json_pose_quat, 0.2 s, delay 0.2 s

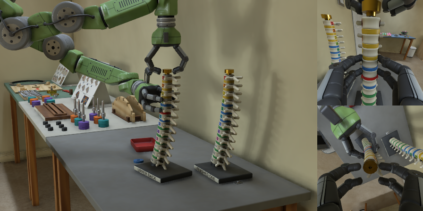R 613 -322 348, 0 0 -100, 95 -30 0, 36, tips 18 -26 130, 18 26 131, -18 26 131, -18 -25 131. L 615 -296 248, 30 -94 -17, -95 -30 0, 29, tips 19 22 146, 18 -23 146, -18 -24 146, -18 23 146. Base. Camera 213 -1713 520, 25 95 -19, 97 -26 -1
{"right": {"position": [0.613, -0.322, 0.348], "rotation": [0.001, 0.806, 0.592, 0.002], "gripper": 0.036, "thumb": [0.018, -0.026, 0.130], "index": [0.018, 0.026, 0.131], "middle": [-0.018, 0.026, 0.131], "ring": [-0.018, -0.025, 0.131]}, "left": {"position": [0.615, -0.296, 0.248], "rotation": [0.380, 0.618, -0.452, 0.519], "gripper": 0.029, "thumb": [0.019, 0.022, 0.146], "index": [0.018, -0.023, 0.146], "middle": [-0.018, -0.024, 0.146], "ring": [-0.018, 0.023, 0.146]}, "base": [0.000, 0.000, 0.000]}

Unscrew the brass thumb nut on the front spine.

{"right": {"position": [0.603, -0.311, 0.349], "rotation": [0.001, 0.985, 0.172, 0.000], "gripper": 0.035, "thumb": [0.018, -0.026, 0.131], "index": [0.018, 0.025, 0.131], "middle": [-0.018, 0.025, 0.131], "ring": [-0.018, -0.026, 0.131]}, "left": {"position": [0.615, -0.296, 0.247], "gripper": 0.014, "thumb": [0.018, 0.008, 0.141], "index": [0.018, -0.002, 0.138], "middle": [-0.018, -0.001, 0.137], "ring": [-0.018, 0.002, 0.138]}}
